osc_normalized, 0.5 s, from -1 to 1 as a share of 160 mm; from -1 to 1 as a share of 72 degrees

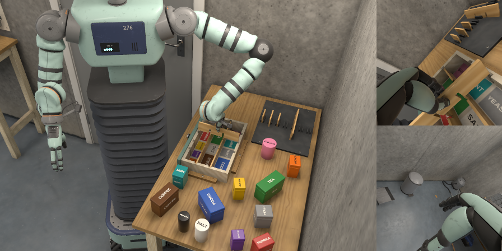R 427 -192 264, 0 0 -100, 100 0 0, 81, tips 13 -10 103, 18 89 104, 3 90 105. L 154 378 96, -2 0 -100, 91 -42 -2, 2, tips 13 -31 104, 19 -45 106, 4 -46 105. Base. Camera 1251 150 1136, -73 6 -68, 8 100 1

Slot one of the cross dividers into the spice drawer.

[-0.001, -0.001, 0.001, 0.000, 0.000, 0.000, -1.00, 0.000, 0.000, 0.000, 0.000, 0.000, 0.000, 0.000, 0.000, 0.000, 0.002, 0.001, -0.088, 0.013, 0.033, 0.013, 1.00, 0.000, 0.000, 0.000, 0.000, 0.000, 0.000, 0.000, 0.000, 0.000, 0.000, 0.000, 0.000]
